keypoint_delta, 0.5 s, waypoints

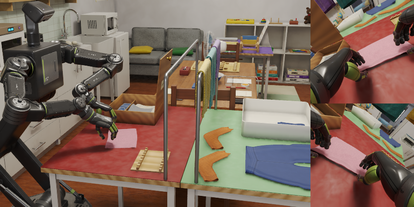R -232 701 1710, 11 97 20, 98 -14 11, 27, tips 15 26 124, 21 68 126, 4 68 125, -12 69 121, -28 70 109. L -251 702 1862, 18 97 -16, -98 16 -12, 27, tips 15 -26 124, 21 -67 125, 4 -68 125, -12 -68 122, -27 -70 109. Base. Camera 1527, 0 30 95, 100 1 0

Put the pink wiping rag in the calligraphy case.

R513431502488502498513499501t500493500i500506500m500507500r500506500l500507500 L513432502488501498513497501t500507500i500493500m500494500r500493500l500494500 B500500500
